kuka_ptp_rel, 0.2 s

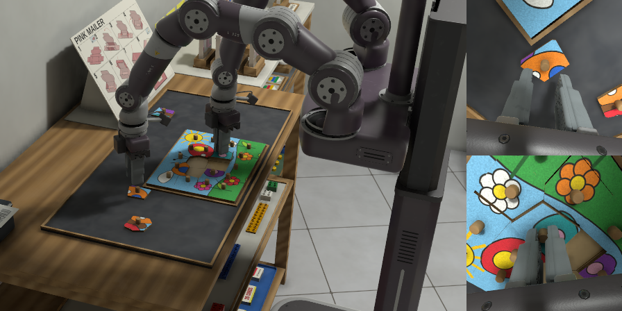R joints -25 34 49 81 0 16 -31, 385 -39 41, 0 0 -100, -83 56 0, 10. L joints 3 57 14 78 0 31 43, 526 210 65, 0 0 -100, -71 71 0, 28. Torso joints 757. Base. Camera -156 1605 1041, 25 -82 -51, -95 -32 4

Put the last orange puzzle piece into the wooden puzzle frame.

R: PTP_REL {A1 -0.04, A2 0.89, A3 0.02, A4 -0.64, A5 -0.02, A6 -0.28, A7 0.06}
R: GRIP(0.4)
L: PTP_REL {A1 -0.02, A2 1.75, A3 0.31, A4 -1.10, A5 0.00, A6 -0.97, A7 0.02}
